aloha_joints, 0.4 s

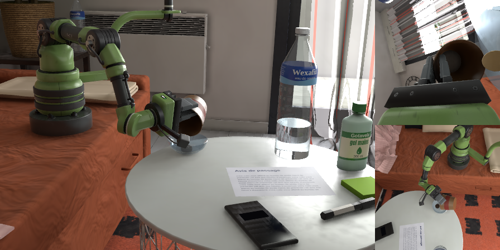R joints -5 85 71 56 113 90, 354 207 562, -5 100 6, -23 4 -97, 13. Camera 1236 -447 870, -77 56 -31, 59 81 1
[-0.082, 1.483, 1.240, 0.984, 1.964, 1.578, 0.14]

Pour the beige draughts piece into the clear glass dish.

[-0.079, 1.498, 1.219, 0.973, 1.994, 1.580, 0.00]
